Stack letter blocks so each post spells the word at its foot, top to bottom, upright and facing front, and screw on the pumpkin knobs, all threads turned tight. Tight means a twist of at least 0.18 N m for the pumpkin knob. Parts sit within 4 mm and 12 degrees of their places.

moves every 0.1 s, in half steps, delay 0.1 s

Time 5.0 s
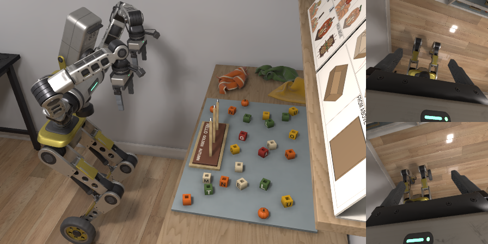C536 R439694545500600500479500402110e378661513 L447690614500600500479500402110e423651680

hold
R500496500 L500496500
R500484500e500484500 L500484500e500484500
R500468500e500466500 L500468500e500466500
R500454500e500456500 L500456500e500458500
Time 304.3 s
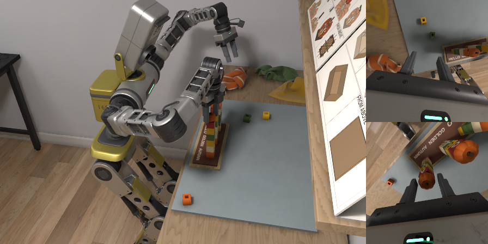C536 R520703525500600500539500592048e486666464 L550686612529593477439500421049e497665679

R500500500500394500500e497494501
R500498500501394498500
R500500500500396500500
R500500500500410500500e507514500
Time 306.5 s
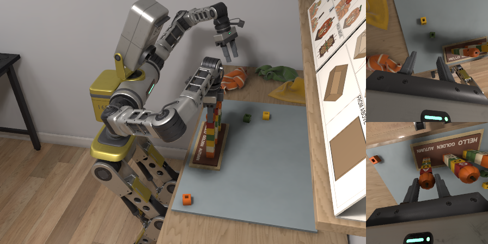C536 R520703525500600500547500588037e484662464 L550686612529593477439500421049e497665679

R500500500500606500500e489478502
R500500500500608500500
R500500500500608500500e488478504
R500500500500602500500
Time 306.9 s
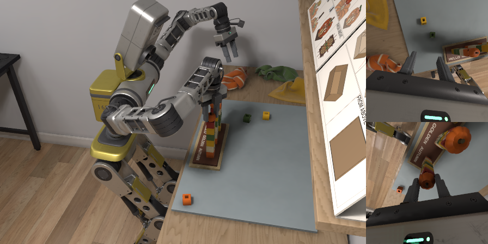C536 R520703524500600500596500526037e481658464 L550686612529593477439500421049e497665679

R500500500500578500500
R500500500500550500500
R500500500500538500500e493486503
R500500500500536500500
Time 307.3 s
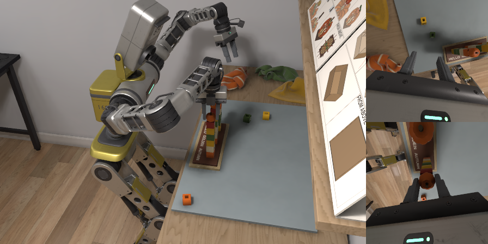C536 R520703524500600500598500480037e480655465 L550686612529593477439500421049e497665679

R500500500500534500500
R500500500500540500500
R500500500500566500500
R500500500500590500500e487476508
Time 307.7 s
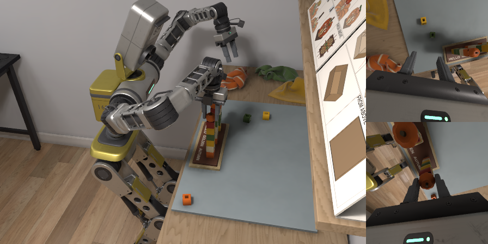C536 R520703525500600500588500453037e479653465 L550686612529593477439500421049e497665679

R500500500500588500500
R500500500500576500500
R500500500500560500500
R500500500500548500500e493486507
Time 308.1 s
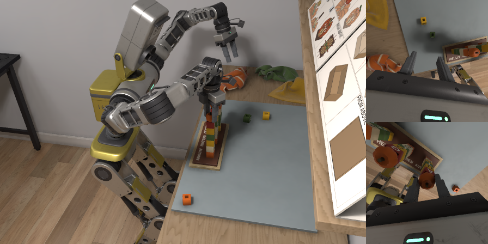C536 R520703525500600500545500410037e477649467 L550686612529593477439500421049e497665679

R500500500500544500500
R500500500500540500500
R500500500500530500500
R500500500500520500500
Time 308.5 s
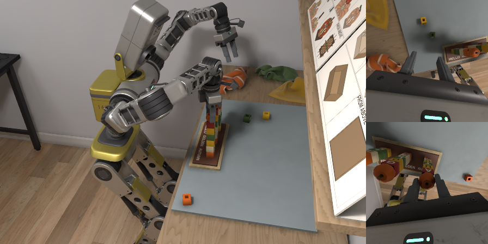C536 R520703525500600500513500401037e475647468 L550686612529593477439500421049e497665679

R500500500500490500500
hold
R500500500500494500500
hold
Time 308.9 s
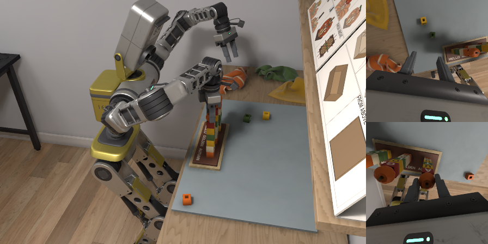C536 R520703525500600500517500401036e476647468 L550686612529593477439500421049e497665679

hold
R500500500500518500500
R501498498500534500500
R501498498500542500500e493486507
R501498498500544500500
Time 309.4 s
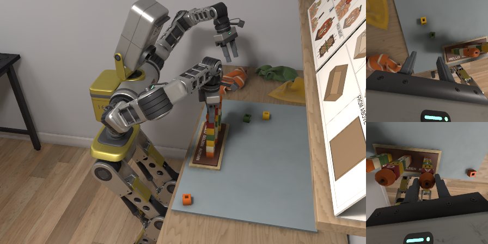C536 R520703525500600500502500400036e475646468 L550686612529593477439500421049e497665679

R500498500500546500500
R500498500500546500500
R500500500500544500500
R500500500500540500500e492486509
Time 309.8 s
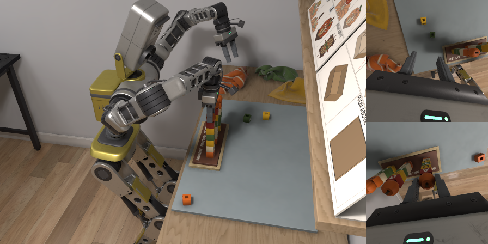C536 R520703525500600500469500405037e474644469 L550686612529593477439500421049e497665679

R500500500500524500500
hold
hold
R500500500500498500512
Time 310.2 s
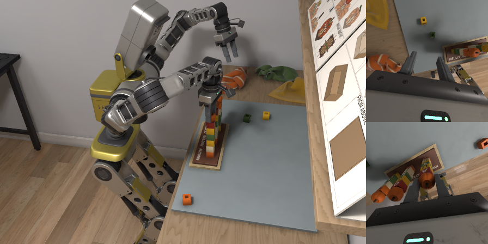C536 R520703525500600500455500411036e473642470 L550686612529593477439500421049e497665679

hold
hold
hold
hold
hold
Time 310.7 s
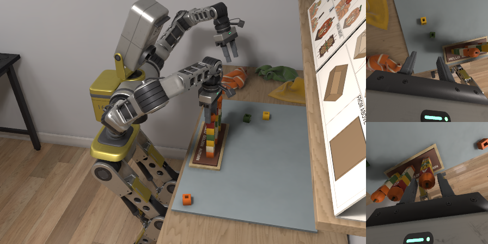C536 R520703525500600500456500410048e473642470 L550686612529593477439500421049e497665679

R500472500
R496446495498500499500
R483442471496500495500
R469452442496500492500
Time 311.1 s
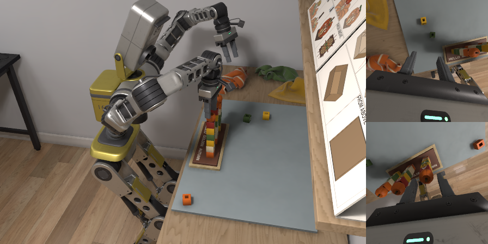C536 R518693520503600499456500410048e469641469 L550686613529593477439500421049e497665679

R457466422494500488500e426504449
R453478416492500487500e421512445
R461484429494500491500e435520453
R473490447496500492500
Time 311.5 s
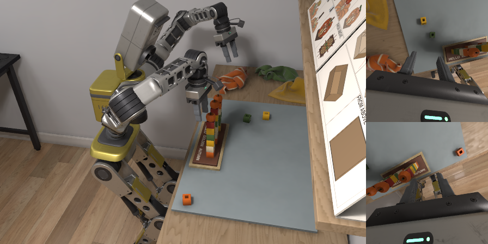C536 R509688504511599495456500410048e453643457 L550686612529593477439500421049e497665679

R485496473
hold
hold
hold
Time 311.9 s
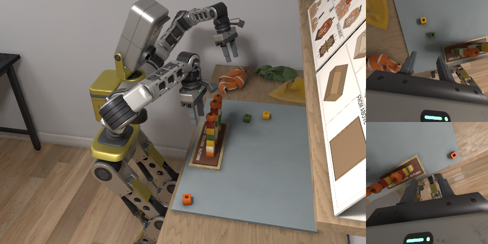C536 R508687502513599494456500410048e450645455 L550686612529593477439500421049e497665679

hold
hold
hold
hold
